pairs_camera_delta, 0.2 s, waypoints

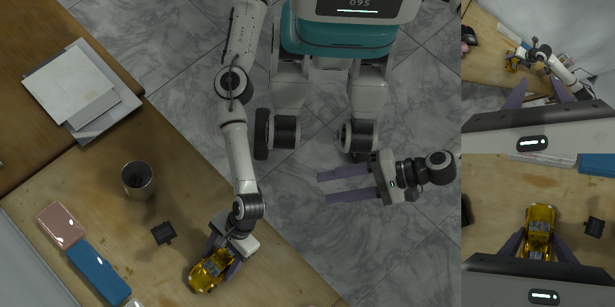R -33 289 1757, -29 63 72, -67 -67 32, 72. L 223 80 1574, -92 19 34, -36 -74 -57, 60. Camera 1732, 0 -44 -90

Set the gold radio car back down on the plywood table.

R: position x=+0 y=+1 z=+2 rotation rx=-0.1 ry=-0.3 rz=+0.2 grip=-10 | L: position x=+0 y=+0 z=+0
